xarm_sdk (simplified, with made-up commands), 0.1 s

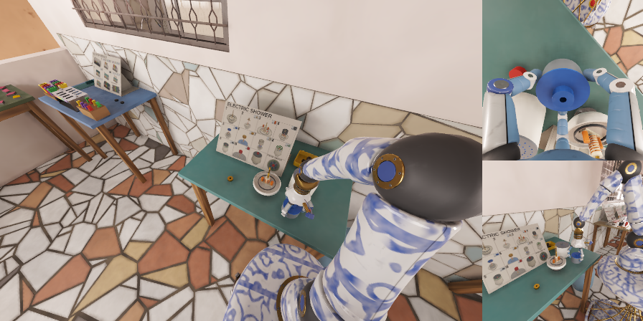R 380 72 875, 0 0 -100, 0 100 0, 71, tips 0 -44 146, 38 22 146, -38 22 146. Base. Camera 14 177 1528, 63 22 -75, 33 -94 0
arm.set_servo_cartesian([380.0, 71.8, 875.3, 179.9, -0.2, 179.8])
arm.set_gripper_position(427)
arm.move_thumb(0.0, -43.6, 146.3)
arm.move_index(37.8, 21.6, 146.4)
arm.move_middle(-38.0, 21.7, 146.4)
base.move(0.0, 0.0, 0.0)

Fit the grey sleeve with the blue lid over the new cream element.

arm.set_servo_cartesian([380.0, 71.9, 910.0, 179.9, -0.3, 179.8])
arm.set_gripper_position(337)
arm.move_thumb(0.0, -28.4, 142.8)
arm.move_index(18.4, 10.4, 140.6)
arm.move_middle(-17.7, 10.3, 140.6)
